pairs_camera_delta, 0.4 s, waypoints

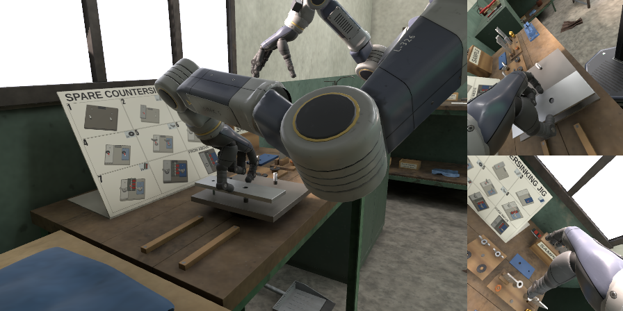R 118 -241 975, 4 97 25, -92 -6 38, 96, tips 15 -12 123, 21 106 124, 4 106 125, -13 107 122, -28 104 102. L 12 64 660, 8 98 19, -60 20 -77, 31, tips 16 -16 111, 16 -78 111, 6 -45 63, -10 -43 56, -22 -41 51. Base. Camera 296, -4 -97 -25

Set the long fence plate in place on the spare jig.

R: position x=+0 y=+0 z=+1 rotation rx=+0.0 ry=+0.0 rz=+0.1 | L: position x=+1 y=+8 z=+2 rotation rx=+0.7 ry=-0.4 rz=+0.5 grip=-15 thumb thumb_x=+2 thumb_y=-26 thumb_z=-9 index index_x=+4 index_y=+25 index_z=-10 ring ring_x=+0 ring_y=+0 ring_z=+0 little little_x=+0 little_y=+0 little_z=+0 | base forward=+0 left=+0 turn_left=+0.0
